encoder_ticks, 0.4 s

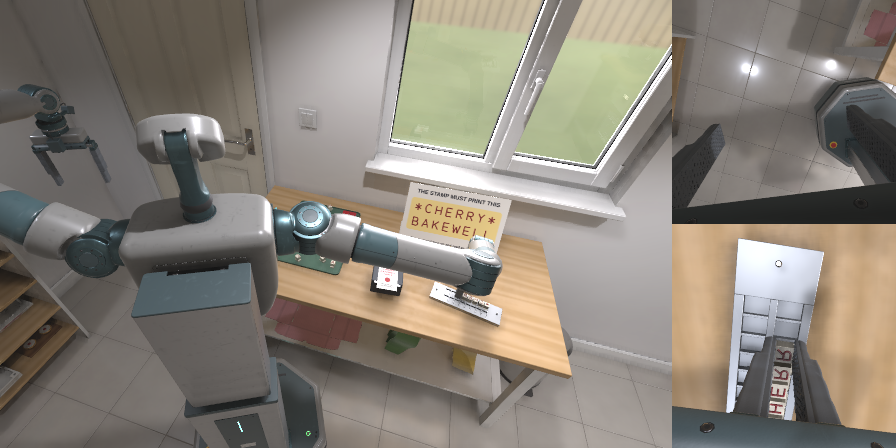R joints 107 115 -134 77 -91 60 93, 147 -832 37, 0 0 -100, 79 -62 0, 18. L joints -18 123 24 112 120 -81 32, 475 439 457, 0 0 -100, 0 -100 0, 128. Torso joints 796. Base. Camera -543 -174 1112, 72 -16 -67, -18 -98 4
3263,3352,518,2924,1017,2733,3109,18,1842,3444,2320,3325,3412,1127,2411,128,796,0,0,2048

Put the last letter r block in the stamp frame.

3267,3353,515,2919,1022,2731,3102,33,1842,3445,2320,3325,3412,1127,2411,128,796,0,0,2048
